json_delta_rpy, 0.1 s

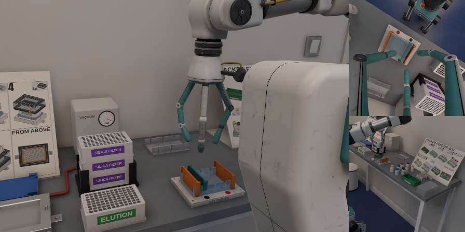R 412 -31 145, 0 0 -100, -2 100 0, 60, tips 0 -36 199, 31 18 199, -31 18 199. Camera -163 280 413, 88 -37 -30, -37 -93 4

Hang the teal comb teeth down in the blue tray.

{"done": true}
